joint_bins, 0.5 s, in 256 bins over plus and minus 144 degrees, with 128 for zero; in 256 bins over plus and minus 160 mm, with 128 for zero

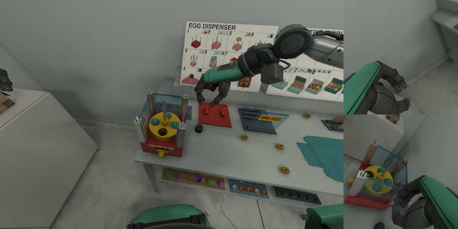R joints 106 76 -90 127 102 -57 -7, 417 -158 1030, 1 4 -100, 55 84 4, 17, tips 15 31 124, 24 62 126, 6 63 125, -10 40 66, -22 39 59. L joints 72 96 -48 106 100 -69 -3, 455 433 1086, 0 -1 -100, -97 26 0, 19, tips 15 -30 124, 23 -64 125, 6 -64 126, -10 -40 66, -22 -39 60. Torso joints 249. Base. Head -6 41. Camera 134 -9 1299, 66 -8 -75, -11 -99 1

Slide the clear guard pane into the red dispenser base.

125 142 128 129 118 127 140 45 128 128 128 128 128 128 128 128 128 128 128 128 128 128 128 128 128 128 128 128 128 128 51 128 128 128 128 128 128 128 128 128 128 128 128 128 128 128 128 128 128 128 128 128
